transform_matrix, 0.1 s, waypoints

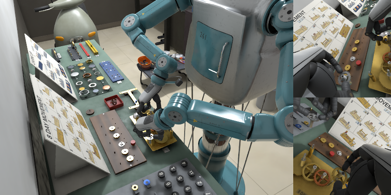R 373 -24 87, 0 16 -99, 100 1 0, 17, tips 17 24 107, 17 67 108, 6 45 63. L 448 118 120, -11 -12 -99, -73 68 0, 14, tips 17 -26 107, 18 -65 108, 6 -45 63. Base. Camera 692 640 717, -34 -73 -59, -89 45 -4
right matrix: -0.007 1.000 0.001 0.373 0.987 0.007 0.161 -0.024 0.161 0.002 -0.987 0.087; gripper: 0.017; thumb: 0.017 0.024 0.107; index: 0.017 0.067 0.108; middle: 0.006 0.045 0.063
left matrix: -0.669 -0.735 -0.111 0.448 -0.725 0.679 -0.116 0.118 0.160 0.003 -0.987 0.120; gripper: 0.014; thumb: 0.017 -0.026 0.107; index: 0.018 -0.065 0.108; middle: 0.006 -0.045 0.063
base: 0.000 0.000 0.000

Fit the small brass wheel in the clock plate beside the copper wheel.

right matrix: -0.014 1.000 -0.004 0.372 0.986 0.015 0.167 -0.024 0.167 -0.001 -0.986 0.085; gripper: 0.002; thumb: 0.017 0.026 0.105; index: 0.018 0.063 0.106
left matrix: -0.663 -0.740 -0.110 0.448 -0.731 0.672 -0.116 0.118 0.160 0.004 -0.987 0.120; gripper: 0.000; thumb: 0.017 -0.029 0.105; index: 0.018 -0.060 0.106
base: -0.001 0.000 0.000
